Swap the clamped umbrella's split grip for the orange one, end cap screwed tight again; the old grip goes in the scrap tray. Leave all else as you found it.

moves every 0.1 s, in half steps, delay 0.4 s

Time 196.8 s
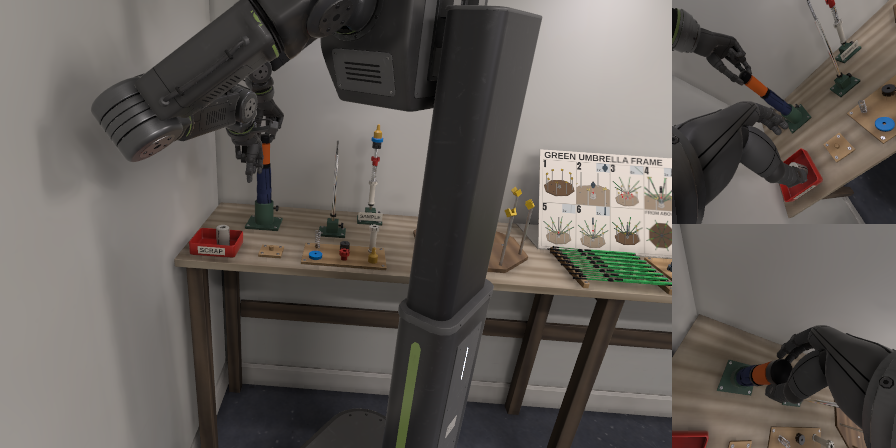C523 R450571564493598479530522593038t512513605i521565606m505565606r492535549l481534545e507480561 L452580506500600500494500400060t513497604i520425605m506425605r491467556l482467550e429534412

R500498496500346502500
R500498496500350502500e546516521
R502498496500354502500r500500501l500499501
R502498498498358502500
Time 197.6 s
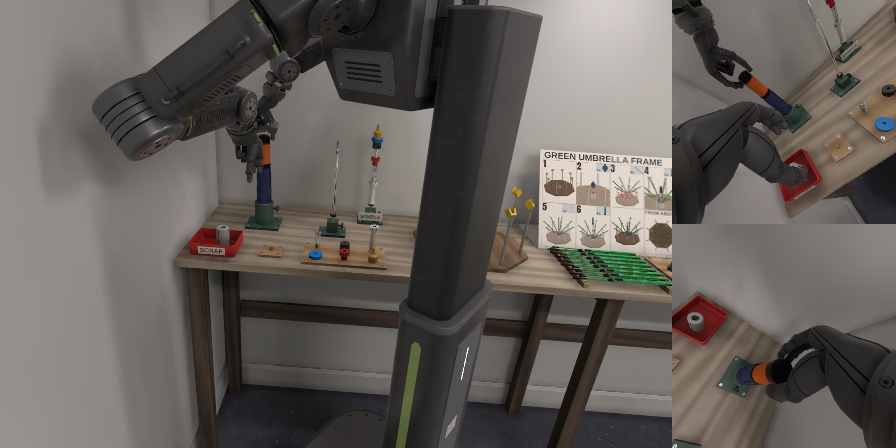C523 R450571563522597498403523511038t513514605i520565606m505565606r492534555l482533550e528486574 L452580506500600500494500400060t513497604i520425605m506425605r491467556l482467550e429533412

R506498494498344500500e435532464
R506498494500342500500
R506498496500342502500e416496452
R508500495500342500500e410476444
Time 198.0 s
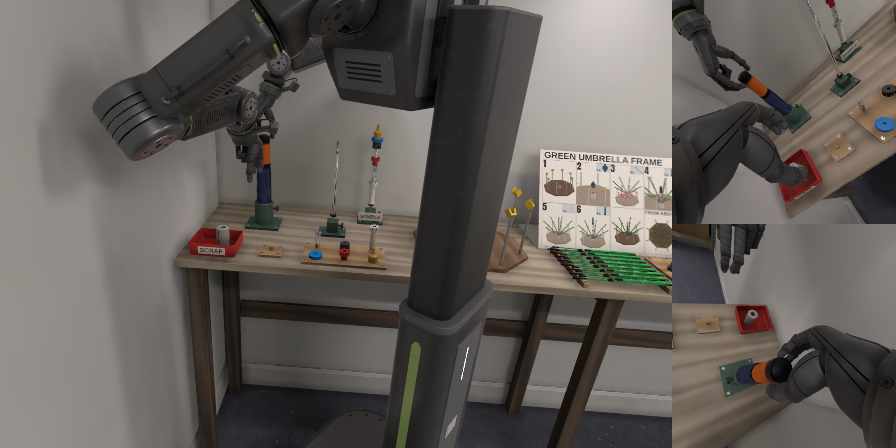C523 R450571564517597515427523436038t513514605i520565606m505565606r492534556l482533550e528495574 L453580507500600500494500400060t513497604i520425605m506425605r491467556l482467550e429533412

R506496500500342500500e403452436
R506494502502344500500e405436430
R504494506502344500500e419438431
R505494508504376500500
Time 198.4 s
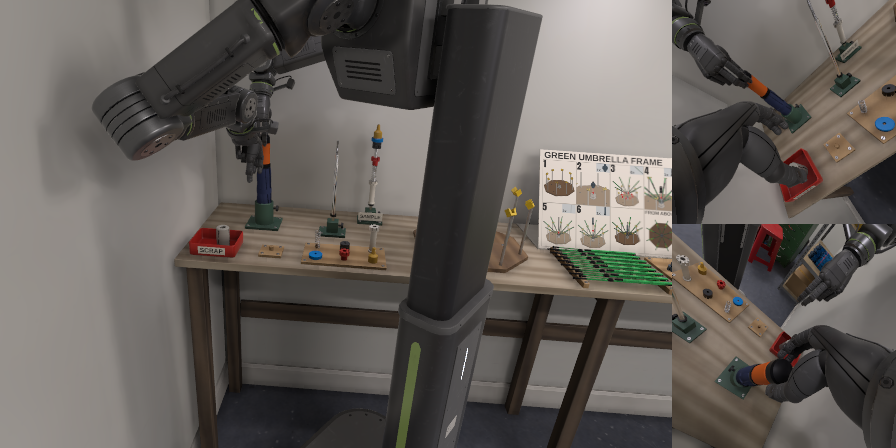C523 R451572563499598522505522402038t513514605i520565606m505565606r492534556l482533550e518499568 L453580506500600500494500400060t513497604i520425605m506425605r491467556l482467550e429533412

R504496506504422498500
hold
hold
hold
